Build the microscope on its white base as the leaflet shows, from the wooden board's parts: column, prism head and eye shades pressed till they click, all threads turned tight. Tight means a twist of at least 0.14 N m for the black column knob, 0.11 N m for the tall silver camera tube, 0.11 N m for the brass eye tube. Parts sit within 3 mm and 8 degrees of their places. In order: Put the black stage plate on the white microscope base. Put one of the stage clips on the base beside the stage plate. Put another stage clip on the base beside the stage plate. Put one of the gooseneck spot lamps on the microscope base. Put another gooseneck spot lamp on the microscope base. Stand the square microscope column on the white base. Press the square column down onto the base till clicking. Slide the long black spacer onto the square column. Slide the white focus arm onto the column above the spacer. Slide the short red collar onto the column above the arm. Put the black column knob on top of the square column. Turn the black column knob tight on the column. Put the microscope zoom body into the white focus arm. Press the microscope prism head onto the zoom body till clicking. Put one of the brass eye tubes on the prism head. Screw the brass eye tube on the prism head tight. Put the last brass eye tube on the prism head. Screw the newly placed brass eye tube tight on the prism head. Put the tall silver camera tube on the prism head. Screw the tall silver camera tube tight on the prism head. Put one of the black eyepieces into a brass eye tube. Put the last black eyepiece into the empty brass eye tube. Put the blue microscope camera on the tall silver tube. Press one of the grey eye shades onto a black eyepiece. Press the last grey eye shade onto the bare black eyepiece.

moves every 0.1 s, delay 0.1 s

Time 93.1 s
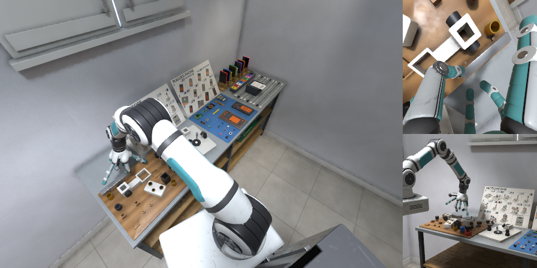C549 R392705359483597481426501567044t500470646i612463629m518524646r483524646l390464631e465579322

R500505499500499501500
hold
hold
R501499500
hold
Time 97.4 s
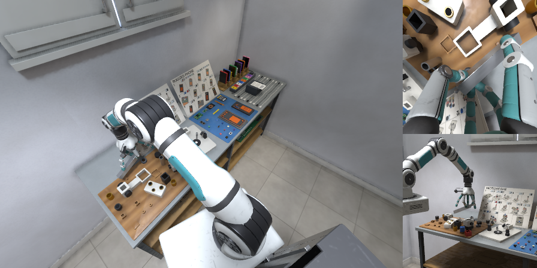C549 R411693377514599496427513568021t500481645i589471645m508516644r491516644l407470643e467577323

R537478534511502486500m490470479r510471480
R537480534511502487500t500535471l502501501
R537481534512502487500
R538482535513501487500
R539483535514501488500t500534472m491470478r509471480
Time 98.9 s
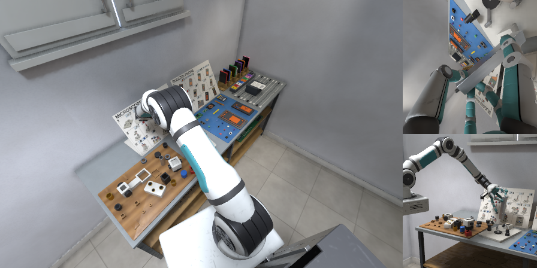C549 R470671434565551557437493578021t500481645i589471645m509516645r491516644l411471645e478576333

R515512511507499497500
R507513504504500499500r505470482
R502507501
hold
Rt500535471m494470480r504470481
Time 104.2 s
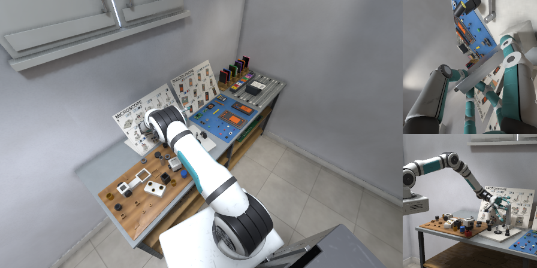C549 R470686439573530562435499576021t500480645i589471645m510515644r490515645l411471645e472599340

hold
R501500499t500521487m496485492r502485492
R501501499t500499500m500499500r501500500
Rm501500500r499500500
Rm502500500r499500500
Rt500501500m502500500r499500500
Rt500500499m502501500r499501500
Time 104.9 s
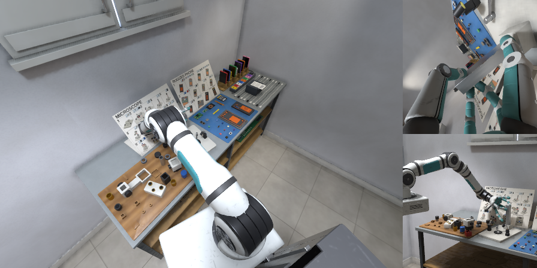C549 R470687439572530562435499576025t500477646i589471645m510516645r489516645l411471645e472600341

Rt500496499i502500499m504504500r496504500l498499499
Rt500490500i512496493m509510501r492510500l488496494
Rt500486501i515495491m510512501r490512501l484495491
Rt500491501i515495490m507509501r493509501l485495490
Rt500497501i512496491l489496492
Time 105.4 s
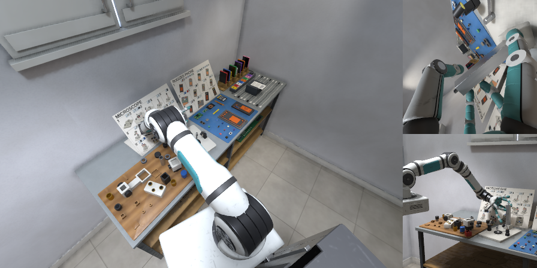C549 R470687439572530562435499576050t500465646i601467639m519526646r481526646l399467639e472600341

Ri509497492l491497492
Ri506498495
R501498500498500502500i504499497l497499497
R502498500496500505500
R503498500493500509500
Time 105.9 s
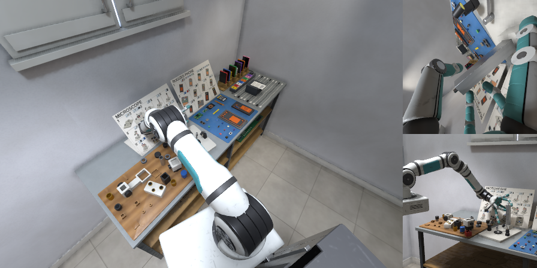C549 R470687439572533561435499576055t500464647i613464629m521529646r479529646l391465633e472599340

R504500500490500511500
R504500500489500513500l496499496
R503500500488500514500
R504499501488500515500
R504499501488500515500
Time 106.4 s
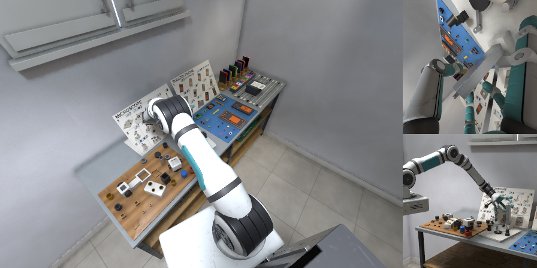C549 R471688439560561551435499576055t500464647i613464629m521529646r479529646l389464631e479587341

R503498501487500515500
R503497501487500515500
R503497501488500515500
R503498501488500515500
R503497501487500514500
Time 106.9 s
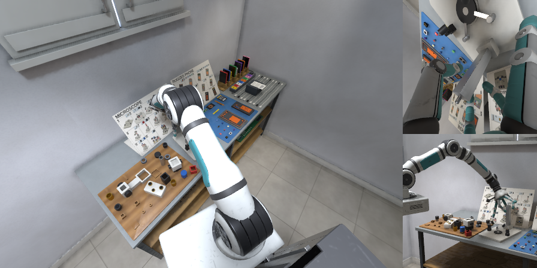C549 R471688439542583536436499577055t500464647i613464629m521529646r479529646l389464631e486581342

R504498502487500514500
R504500501488500515500
R504501501488500515500
R503505501487500515500
R503509501487500515500
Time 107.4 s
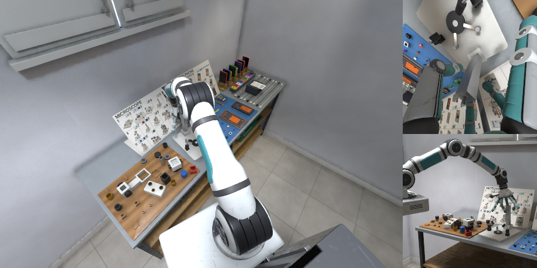C549 R472689440518597515436500577056t500464647i613464629m521529646r479529646l389464631e495580346

R503512501489500513500
R503514501492500510500
R502516500495500506500
R501516499
R500510498
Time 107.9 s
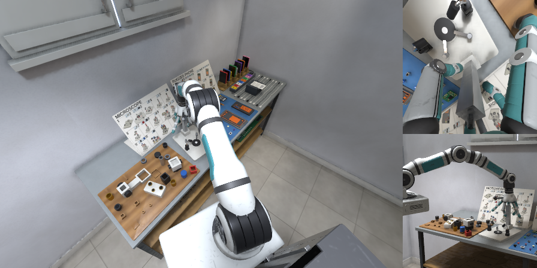C549 R472697440500600499436500577056t500464647i613464629m521529646r479529646l389464631e500589352

R500503499
hold
hold
R501500499
R501502499
R501504499
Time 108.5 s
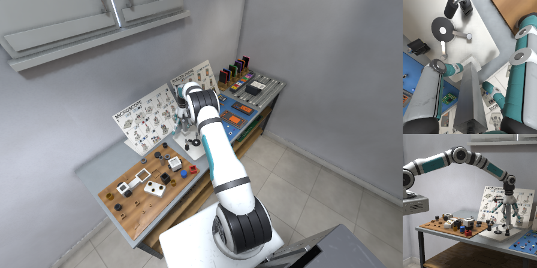C549 R472699440500600500436500577056t500464647i613464629m521529646r479529646l389464631e500591353

R501504500
R500504500
R501505499
R501506498
R501508498
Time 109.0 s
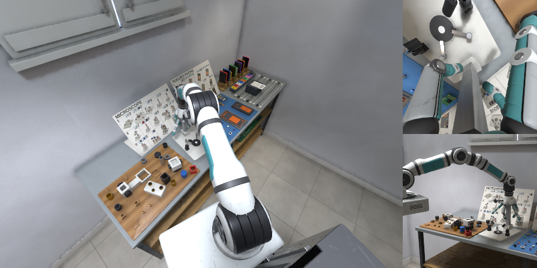C549 R472701441500600500436500577056t500464647i613464629m521529646r479529646l389464631e500593353

R501510498
R501512498
R501514497
R501516496
R502518496
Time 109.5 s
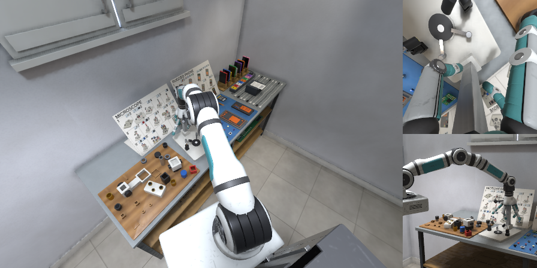C549 R471701442499600501436499577056t500464647i613464629m521529646r479529646l389464631e499594354

R502519497
R501522497
R501524497
R500501502500500500500
hold
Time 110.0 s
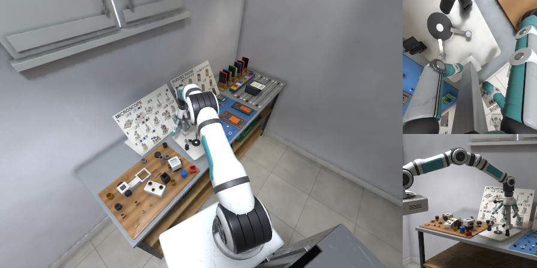C549 R471701443499600502436497577056t500464647i613464629m521529646r479529646l389464631e499594355

hold
hold
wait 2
Rm500500501
Rt500494502i498501502m503505502r497504502l499500499
Rt500478505i490503508m513517505r487517505l507502506
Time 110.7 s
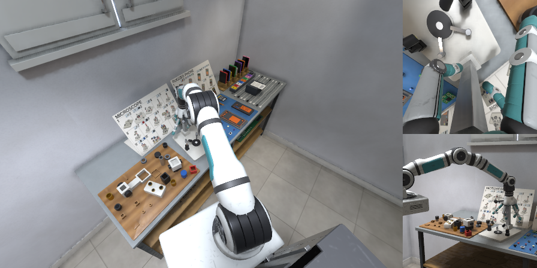C549 R471701442499600503436497577056t500464647i613464629m521529646r479529646l389464631e500593353

Rt500461503i480506513m523532503r476532503l517505511
Rt500455498i477507514m527537498r473537498l522507513
Rt500468495i482506509m520528495r480528495l518506509
Rt500483496i490503505
hold
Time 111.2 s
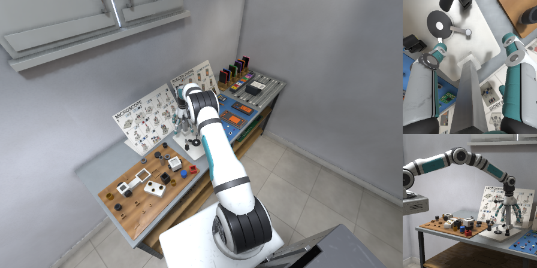C549 R471701442499600503436497577150t500416649i590471644m548567649r452567649l410471645e500593353

hold
Rm501501500r499501500
R501502498t500502500i498501500m499499500r501499500l502501501
R501497498499502500500t500506499i495502500m497496500r503495500l506502500
R501490498499504500500t500509500i493503500m495493500r505493500l509503500
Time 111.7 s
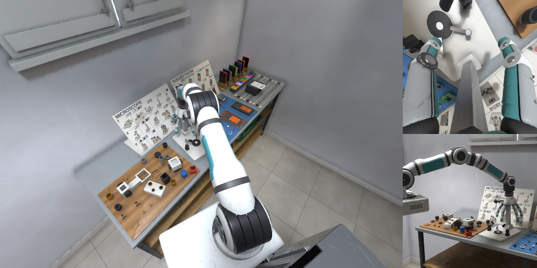C549 R471701442499600502436497577158t500410647i585472647m552573647r447572646l414472646e500592353

R501480497500506500500t500510500i491503500m494492500r506492500l510503500
R500470495500508500500t500510500i490503500m494491500r506492500l509503500
R499463492500510500500t500507500i490503500m494491500r506491500l510503500
R498460488500512500500t500505500i490503500m494491500r506491500l510503500
R496461480499513500500t500505500i490503500m494491500r507491500l511503500
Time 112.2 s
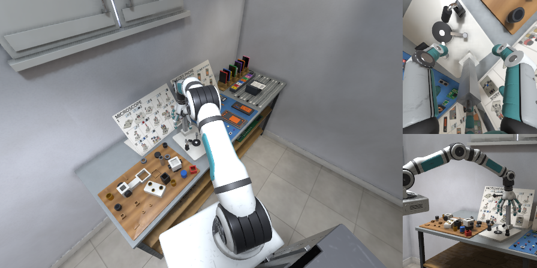C549 R471689440499600502446498584133t500425647i571477647m544560647r456560647l429477647e500584350

R495465474499513500500t500506500i489503500m493491500r507491500l511503500
R493472468499512500500t500507500i489503500m493491500r507491500l511504500
R491479463499512500500t500508500i489504500m493491500r507491500l511504500
R491487459499513500500t500508500i489504500m493490500r507490500l511504500
R491493457500513500500t500509500i489504500m493490500r507490500l511504500
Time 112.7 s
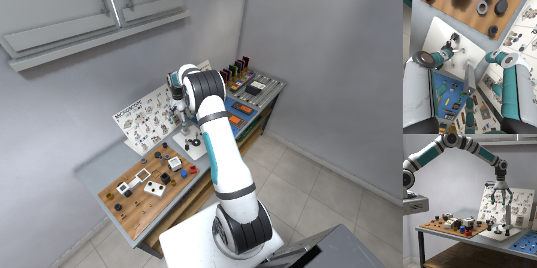C549 R467673425500600501468499595105t500435647i556482647m534547647r466547647l445482647e501566338

R490499456500513500500t500509500i489504500m493490500r507490500l511504500
R490504457499513500500t500509500i489503500m494491500r506492500l511503500
R491508458499513500500t500509500i495501500m497496500r503496500l505501500
R491510458499513500500t500510500i495501500m498497500r502497500l504501500
R491511458499513500500t500511500
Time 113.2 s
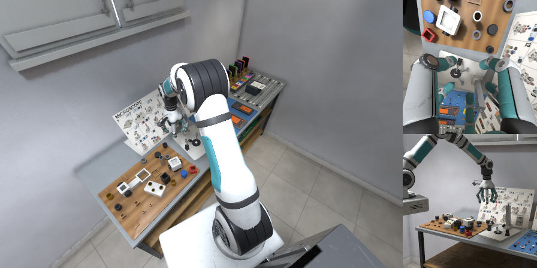C549 R462673403500600501492499600074t500449647i541487647m525534647r475534647l460487647e500554326

R491513459499513501500t500507498i488504497m493490497r507490497l512504497
R491516459499513501500t500501500i499501500m499499500r500499500l501500500
R492517460499513500500t500502500
R492518461500513500500m503504501r497504501
R492519461500513501500
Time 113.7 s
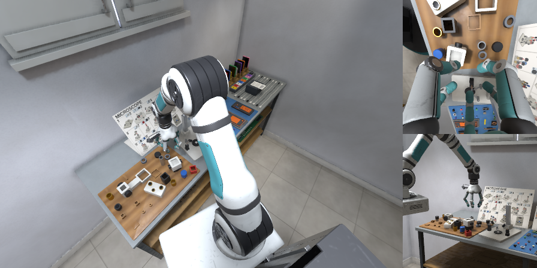C549 R456681381500600500517500599062t500458647i536489646m522530646r478530646l464488646e497549318

R492521461499513501500l499500500
R492521463499513501500
R493521465499512500500
R494521468500511500500
R495518475500509501500
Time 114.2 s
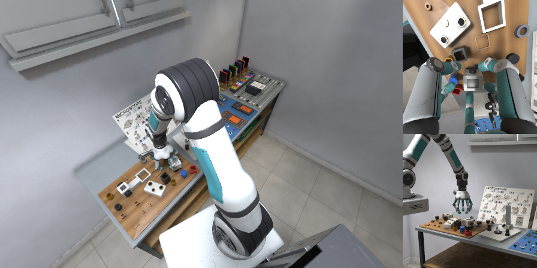C549 R451694359500600500542500591064t500460647i538488647m523532647r476532646l462488646e490550313

R497515481500507501500
R499512489499505500500
R500510495
R500505499
hold
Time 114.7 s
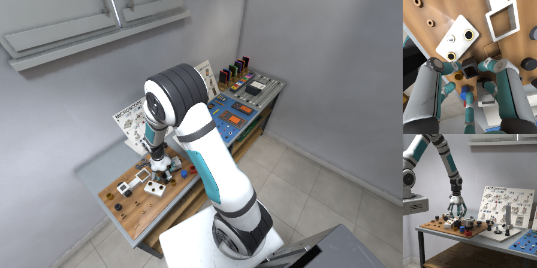C549 R449701352500600499550501586064t500460647i538488647m523532647r476532646l462488646e487552314

hold
hold
hold
R502506500
R502512500501500501500
R501516500
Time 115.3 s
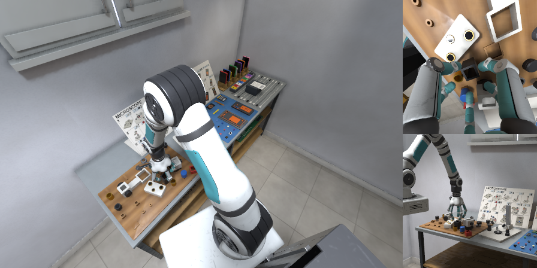C549 R449704352500600499550501587064t500460647i538488647m523532647r476532646l462488646e486553315

R501516500
R501514500
R501510500
hold
hold
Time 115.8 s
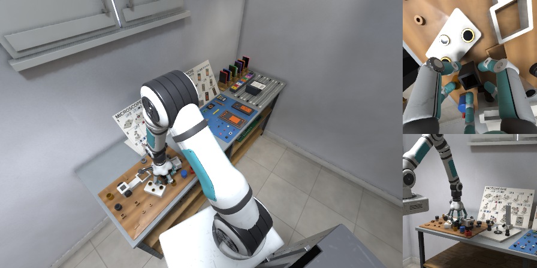C549 R449711352499600500550500587064t500460647i538488647m523532647r476532646l462488646e483557318

hold
hold
R501500500
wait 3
Rt500503500i496501500m498497500r502498500l503501500
R501500499t500507500i493502500m496494500r504495500l506502500
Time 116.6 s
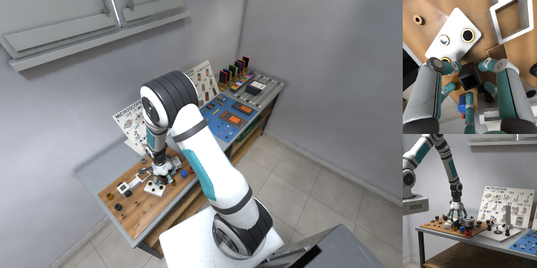C549 R449711352499600500550500587064t500460647i538488647m523532647r476532646l462488646e482558319

Rt500510500i490503500m494492500r506492500l509503500
Rt500511500i489503500m493491500r507491500l511504500
R501499500t500510500i495502500m494491500r507491500l511504500
Rt500505500i494502500m497495500r503496500l505502500
Rt500501500i498501500m499498499l502500500
